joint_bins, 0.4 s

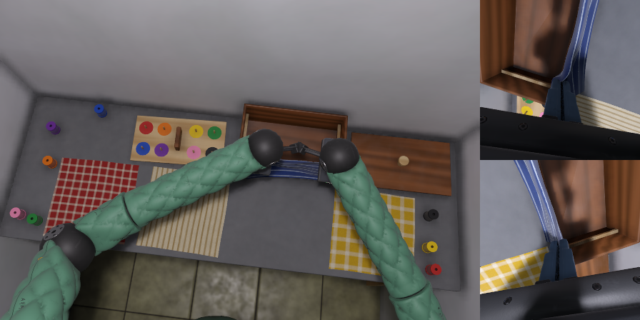R joints 13 35 -21 107 31 -93 -55, 704 -348 161, 22 -3 -98, 96 -14 22, 2. L joints 44 8 -68 87 32 -91 -32, 729 -177 161, 22 -3 -98, -97 14 -22, 2. Torso joints 939. Camera 363 -103 1288, 30 -1 -95, -2 -100 1

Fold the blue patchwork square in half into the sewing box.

136 125 125 115 130 129 124 1 132 123 130 114 131 133 121 0 128
